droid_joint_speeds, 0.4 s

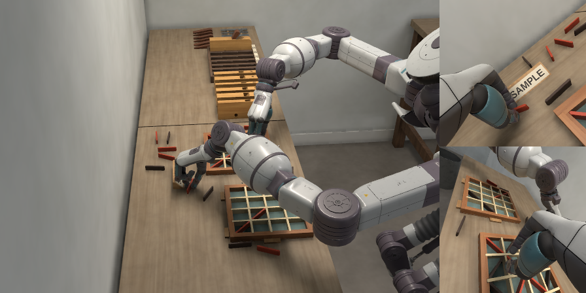R joints 124 69 -84 118 100 -53 -11, 667 -206 80, 5 8 -100, 52 85 9, 5, tips 21 40 153, 24 76 155, 9 54 93. L joints 119 23 -82 84 51 -69 55, 919 -43 22, 7 -1 -100, -98 17 -7, 0, tips 21 -46 154, 24 -70 155, 9 -54 93. Torso joints 303. Base. Camera 898 1373 1109, -5 -83 -55, -100 7 -2

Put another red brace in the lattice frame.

[-0.02, 0.20, 0.00, -0.38, 0.63, -0.29, -1.09, 0.96, 0.000, 0.000, 0.000, 0.000, 0.000, 0.000, 0.000, 0.000, 0.000, 0.01, 0.00, 0.00, 0.00, 0.00, -0.01, 0.00, 1.00, 0.002, -0.009, -0.002, 0.002, 0.008, -0.002, 0.000, 0.002, -0.015, -0.005, 0.000, 0.000, 0.000]
